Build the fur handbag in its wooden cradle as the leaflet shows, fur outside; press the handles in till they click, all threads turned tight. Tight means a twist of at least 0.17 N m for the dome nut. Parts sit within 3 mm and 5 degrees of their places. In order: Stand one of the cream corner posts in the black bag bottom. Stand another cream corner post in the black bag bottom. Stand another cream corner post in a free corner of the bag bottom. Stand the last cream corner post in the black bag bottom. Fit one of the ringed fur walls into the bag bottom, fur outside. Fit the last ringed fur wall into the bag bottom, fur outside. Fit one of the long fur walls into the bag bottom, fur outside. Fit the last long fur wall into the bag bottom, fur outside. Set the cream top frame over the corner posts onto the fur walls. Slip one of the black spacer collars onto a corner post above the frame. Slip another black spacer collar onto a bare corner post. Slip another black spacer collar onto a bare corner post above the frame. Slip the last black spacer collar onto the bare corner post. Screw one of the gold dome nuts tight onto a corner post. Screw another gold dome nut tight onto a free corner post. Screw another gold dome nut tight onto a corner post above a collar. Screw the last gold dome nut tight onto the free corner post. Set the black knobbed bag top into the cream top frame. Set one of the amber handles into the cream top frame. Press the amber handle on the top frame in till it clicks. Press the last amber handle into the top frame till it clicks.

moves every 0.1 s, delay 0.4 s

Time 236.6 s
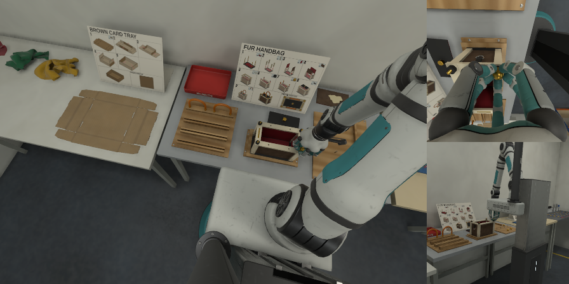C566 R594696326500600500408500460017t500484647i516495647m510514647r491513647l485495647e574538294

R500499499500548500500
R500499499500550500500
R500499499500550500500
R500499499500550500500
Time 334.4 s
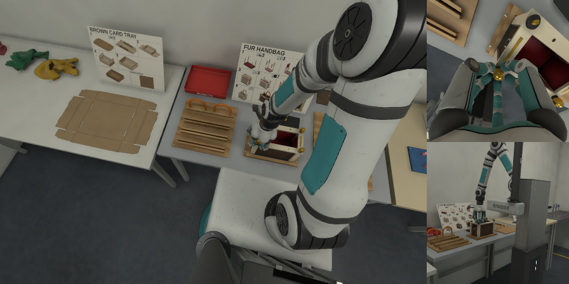C566 R548696336500600500585500447028t500478647i521493647m513518647r487518647l479494647e549538300

R501499498500449500500
R500500498500448500500
R501500499500448500500
R501499499500449500500
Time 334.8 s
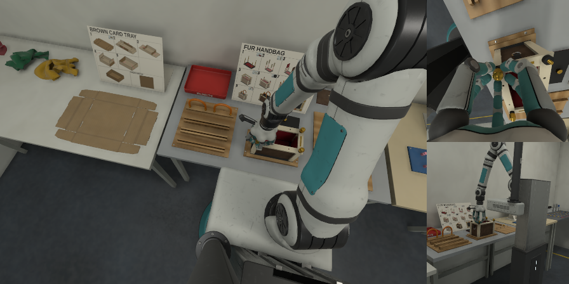C566 R548696337499600499598501522028t500478647i521493647m513518647r487518647l479494647e549538301

R501499499500449500500
R500499498500449500500
R500499498500449500500
R501499499500449500500
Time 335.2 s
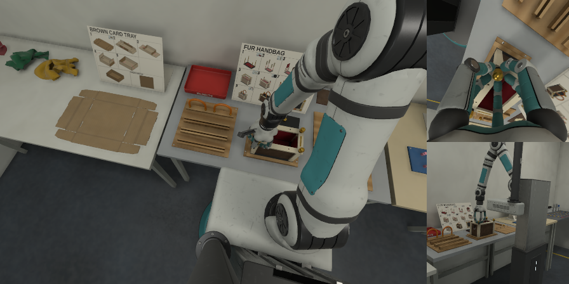C566 R548696337500600499554501584028t500478647i521493647m513518647r487518647l479494647e549538301

R501499499500449500500
R501499499500449500500
R501499499500448500500
R501500499500448500500
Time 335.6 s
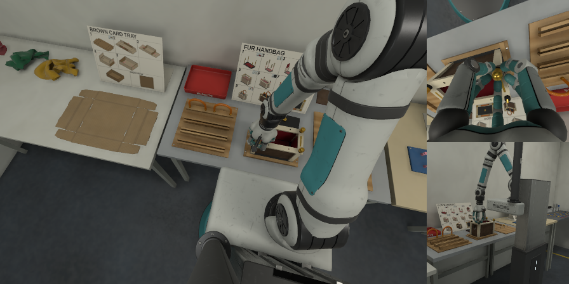C566 R548696336501600499479501598028t500478647i521493647m513518647r487518647l479494647e548538301

R500500499500449500500
R500499499500449500500
R501499499500449500500
R501499498500449501500
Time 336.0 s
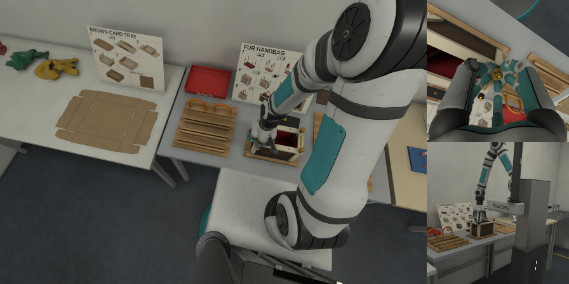C566 R548696336501600500416501555028t500478647i521493647m513518647r487518647l479494647e548538300

R501499498500449501500
R501499499501450500500
R501499499501457500500
R501499499500476500500
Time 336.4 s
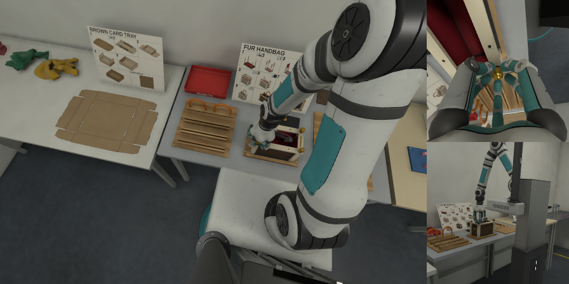C566 R548696337501600500402501480028t500478647i521493647m513518647r487518647l479494647e548538300

R501499499500493500500
hold
Rt500502500i497501500m499498500r502498500l503501500
Rt500505500i495502500m497496500r503496500l506501500
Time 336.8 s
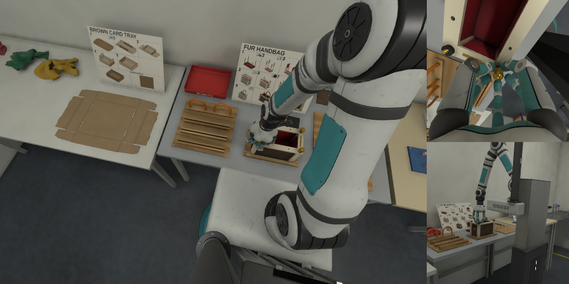C566 R548696337500600501440501420028t500478647i521493647m513518647r487518647l479494647e549538300

Ri495502500r503495500
Rt500505500i494502500m497496500r503495500l506502500
Rt500501500i499501500m497495500r504495500l506502500
Rt500502499i497501498m499498499r502498498l503501498
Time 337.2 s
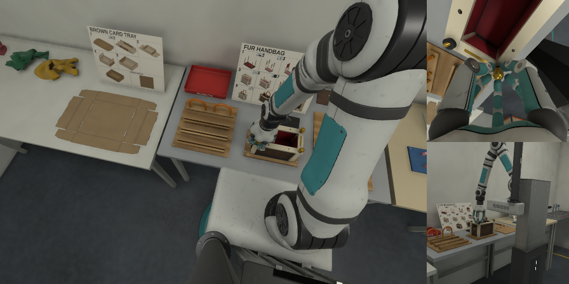C566 R548696337500600501445501417026t500479647i520493647m512517647r488517647l480494647e549538300

Rt500509495i486505492m493490493r508489492l512504492
Rt500516491i477508485m487483486r513482485l521507485
R501500498500506500500t500515492i479507487m489484488r512484488l519506488
R501499498500525500500
R500499498500542500500t500513493
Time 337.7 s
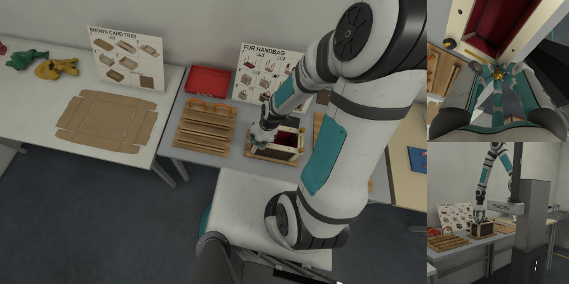C566 R548696337500600501445501417018t500482647i517494648m510514648r490513648l485495648e549538300

R500499498500548500500t500514492i480509487m488485488r512483487l520505487
R500499498500549500500t500517490i476511483m485482485r514481484l523506484
R500499498500550500500t500519488i474512481m484480483r516479482l526506482
R500499498500550500500
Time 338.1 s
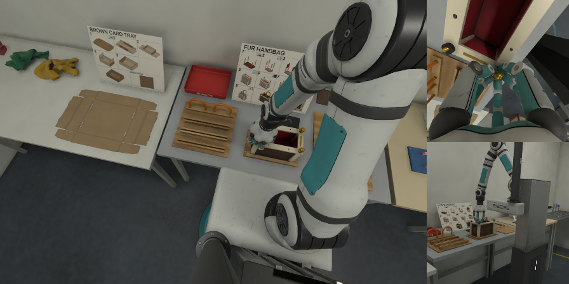C566 R548696336500600501432501427015t500484646i515494647m510513646r491512646l486496646e549538300

R500499498500551500500l526505482
R500499498500552500500
R500499498500552501500
R500499498500552501500
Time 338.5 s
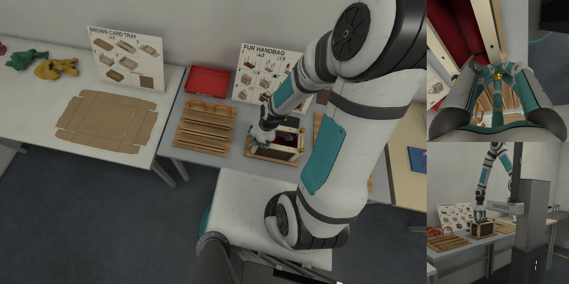C566 R548696336501600501400501492015t500484646i515493647m509512646r491512646l486496646e548538300

R500499498500552500500
R499499498500552500500
R499499499500552500500
R499499499500554500500t500518489i476512482r517480483l527504482
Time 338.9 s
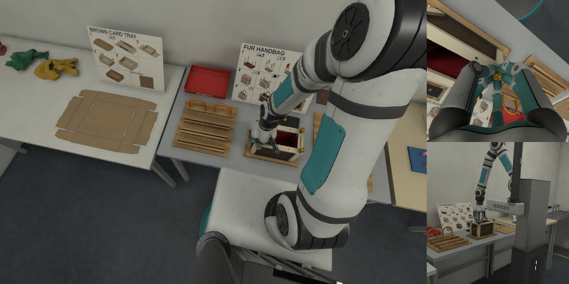C566 R548696336501600500424501565015t500484646i514494647m509512646r490512646l486496646e548538301

R499499499500555500500
R499499499501555500500
R499499499501554500500
R500499499500554500500
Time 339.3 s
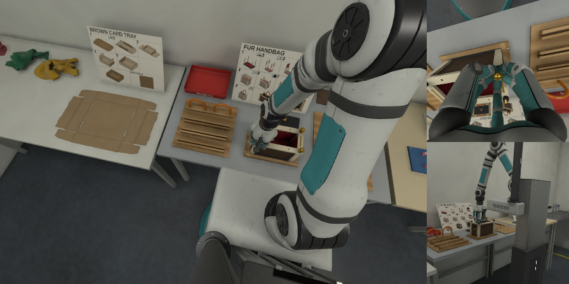C566 R548696336501600499492501600015t500485646i514494646m509513646r490512646l486496646e548538301

R500499499500553500500
R500499499501548500500
R500499499501542500500
R500499500500538501500
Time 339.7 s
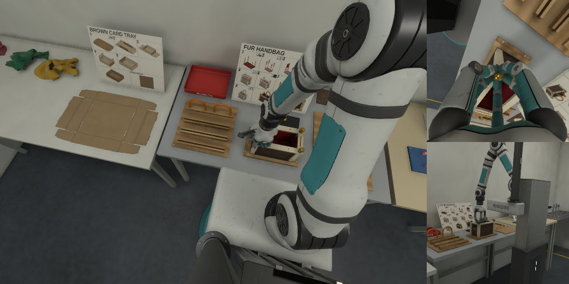C566 R548696336500600499568500573015t500485646i515494646m509513646r490512646l486496646e548538301

R500499500500535501500i476513482m483480483l527502482
R500499500501531500500
R500499500501528500500i476515481l527500482
R500499500500524500500
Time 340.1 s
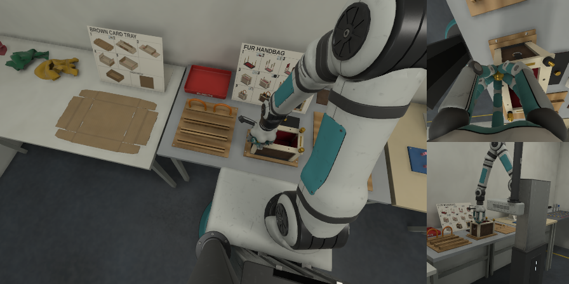C566 R548696336500600499600500510015t500485646i515494647m510513646r491512646l486496646e549538301

R501499500500521500500i476516481m481482482r513477482l527498482
R501499500500519500500
R501499500500517500500i477518481m479483482l527497482
R501498500500514500500
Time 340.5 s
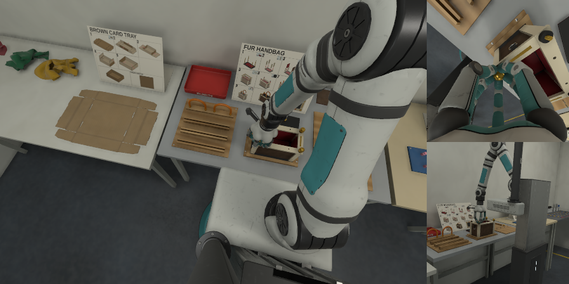C566 R548696336499600500593501463015t500485646i514493647m511512646r493513646l486497646e549538301

R501498499501510500500
R501499499501506500500i477520481r512477483l528496482
hold
Rm478483482r511477483l528495482
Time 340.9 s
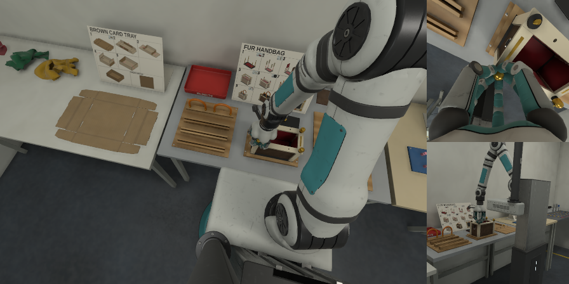C566 R548696336499600500579500438015t500485646i514492647m511512646r493513646l486497646e549538301

hold
Rt500511494i484510490m488488491r507485491l517500491
Rt500502499i497502499m498498499r502497499l503500499
Rt500499500i501500500m501500500r500501500l499500500
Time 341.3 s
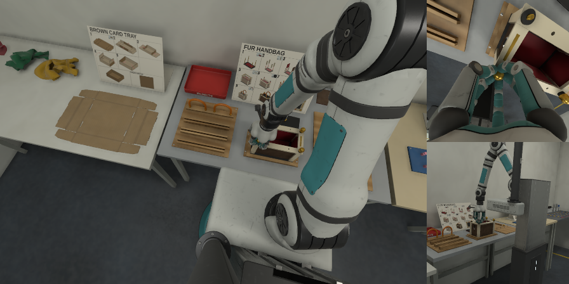C566 R548696337499600500573501431015t500485646i514492647m511512646r493513646l487497646e549538301

Rm500501500
Rt500500499i501501499r499500499l500499499
Rt500500499m500501499r499500499l500499499
Rt500496499i504500499m502503499r497503499l497498499
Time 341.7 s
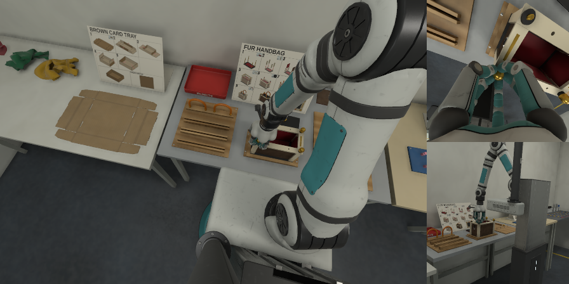C566 R548696337499600500573501431016t500485646i515492647m512512646r493513646l486498646e549538301

Rt500491500i508500500m503508500r494506500l491495500
Ri509501499l491494500
Rt500496501i505501500m501505501r496503501l494496501
Rl498499501
Rm499500500
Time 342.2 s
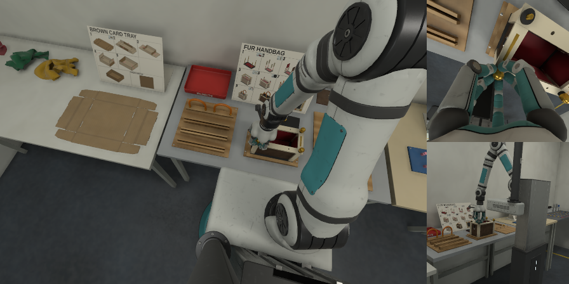C566 R548696336499600500572501431021t500482646i517491647m513514646r491515646l484497646e549538301

hold
Ri499500500
hold
R500497499
R500491499
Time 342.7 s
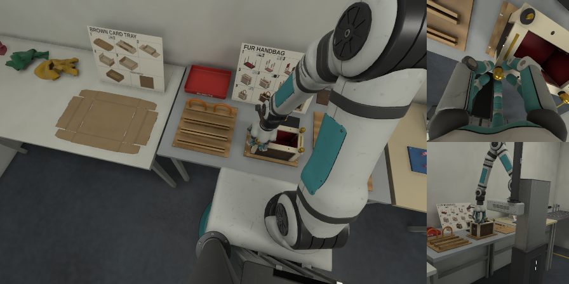C566 R548696336499600500572501431034t500475647i524492646m515520647r486520647l476493647e549538301

R501483498500499500500
R503475498500498500500
R509474499500494500500
R520480500500484500500
R531488500500475500500
R539494501499469500500
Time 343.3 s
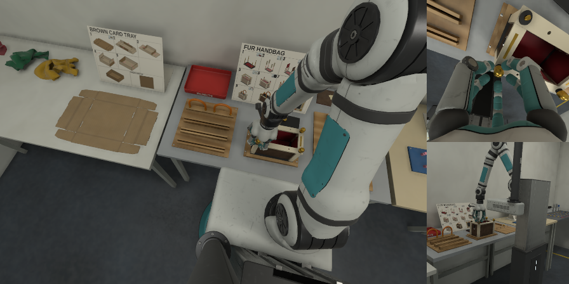C566 R548692336499600500573501431034t500475647i524492646m515520647r486520647l476493647e549536297

R543498501500465500500
R545500501500463499500
R545502501500463499500
R545503501500462499500
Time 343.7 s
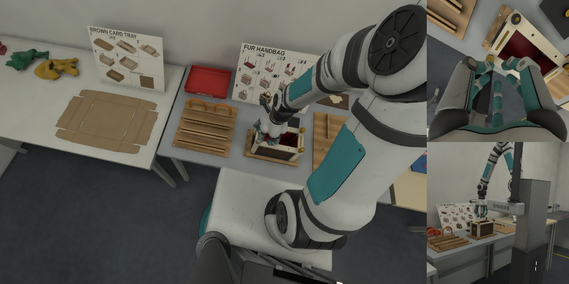C566 R556684337499600501586501449034t500475647i524492646m515520647r486520647l476493647e552531288

R546504501500461499500
R546506501500461499500
R547507501500461499500
R548507501500460499500
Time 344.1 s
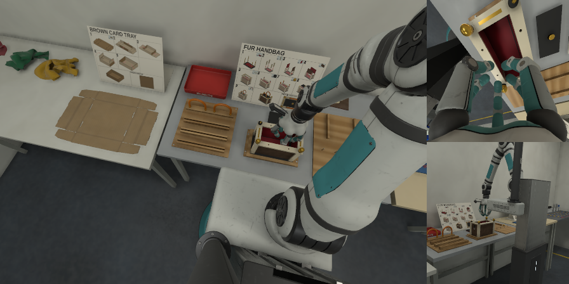C566 R574684337499600500600501501034t500475647i524492646m515520647r486520647l476493647e560533289

R549507501500459499500
R548508501501459499500
R548509501501459500500
R549510501500459499500
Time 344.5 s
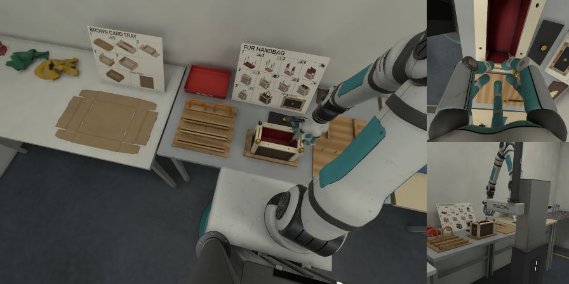C566 R595687338499600500583501556034t500475647i524492646m515520647r486520647l476493647e570536292

R550511501500458499500
R550511501500457499500
R550512501500457499500
R551513501500457499500
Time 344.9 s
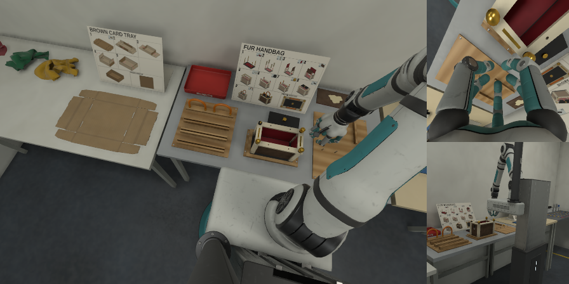C566 R616690338499600500535500594034t500475647i524492646m515520647r486520647l476493647e582542295

R551515501501456499500
R552516502501456499500
R552517502500456499500
R552520502500455499500
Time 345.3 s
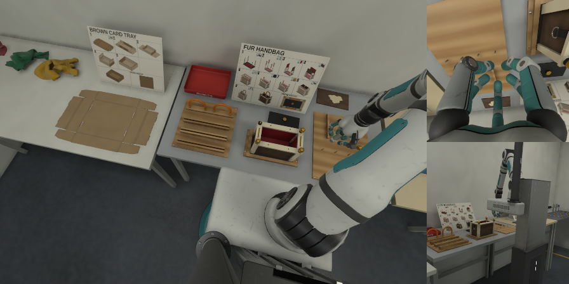C566 R638696339499600500472500596034t500475647i524492646m515520647r486520647l476493647e594551297

R553523502501454499500
R547526501501459499500
R538527500500467499500
R524523500500478499500
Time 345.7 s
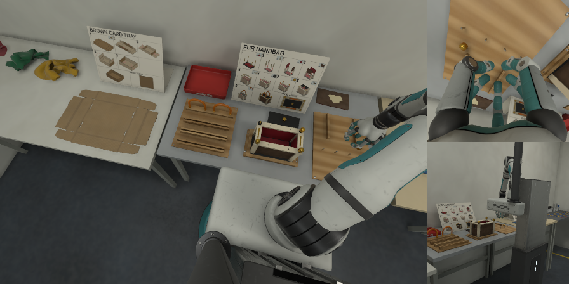C566 R661703340499600500419499558034t500475647i524492646m515520647r486520647l476493647e607564299

R511516500501489499500
R503508500501496499500
R500502500
R499500500500500499500
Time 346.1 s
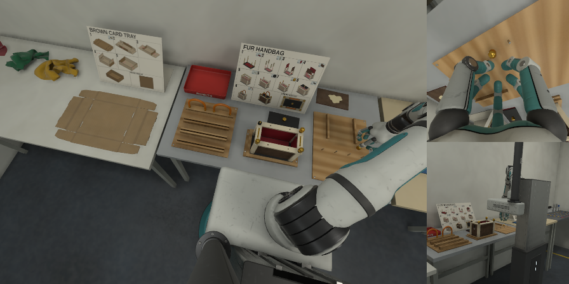C566 R681715340499600500400499501034t500475647i524492646m515520647r486520647l476493647e618583299

hold
hold
R499502500500499500500
R499507500500498500500
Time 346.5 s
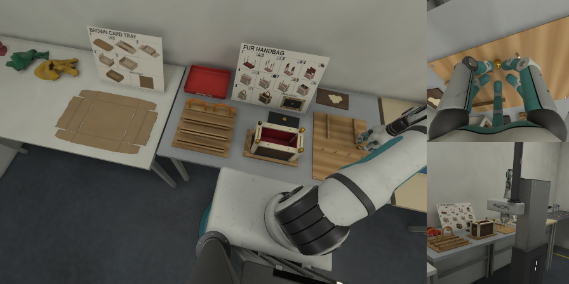C566 R685720340499600501400499491034t500475647i524492646m515520647r486520647l476493647e621589299

R499515499
R499520499500498499500
R499519499
R499512500
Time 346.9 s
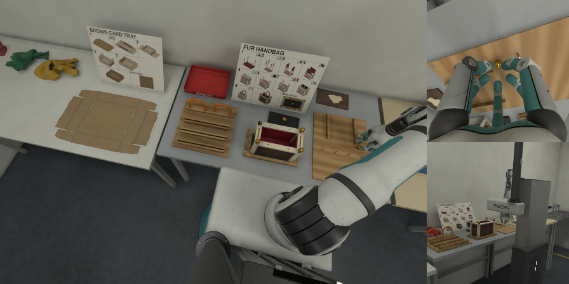C566 R685720340500600500400500490034t500475647i524492646m515520647r486520647l476493647e621589299

R499506499
hold
hold
Rt500502500i499501500m499498500r501498500l503500500
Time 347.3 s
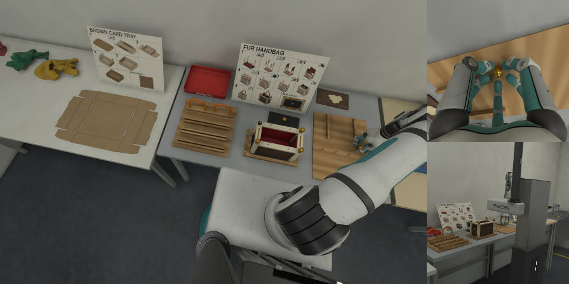C566 R685728340500600500401500487034t500475647i524492646m515520647r486520647l476493647e622596300

Rt500505500i496502500m497496500r503496500l505501500
Rm497496500r503496500l505501500
Rt500505500i496501500m497496500r503496500l505502500
Rt500505500i496501500m497496500r503495500l505502500
Rt500505500i496501500m497496500r503495500l505502500
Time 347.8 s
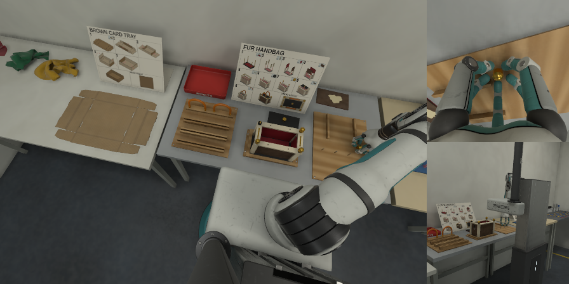C566 R685730340500600500401500487033t500476647i523492646m515520647r486520647l476493647e622597300

Rt500505500i496501500m497496500r503495500l506502500
Rt500500499i496502500r501499499l504501499
Rt500503498i497501498m497496497r503496497l504501497
Rt500510494i487504492m491488491r509487491l514504491
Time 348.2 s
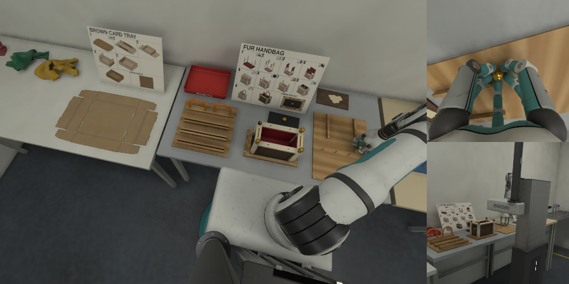C566 R685730340500600500401500488022t500482647i519494646m511516647r489515647l482494647e622597300

Rt500517490i479507485m486481484r515480484l523507484
Rt500520489i476508483m484478482r517477482l526509482
Rt500516491i481507488m487482487r514482486l522507486
Rt500513493i484506491m489485489r513485489l518505489
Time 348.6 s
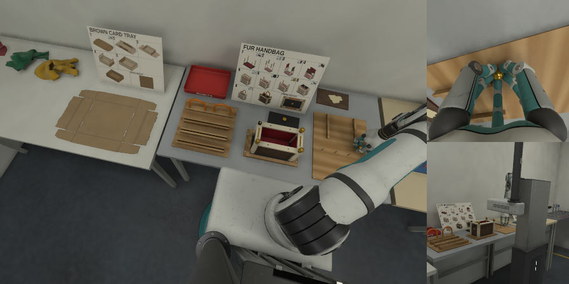C566 R685730340500600500401500488018t500483647i517494647m510514648r490514647l484495648e622597300

hold
hold
Ri484507490r512484488
hold
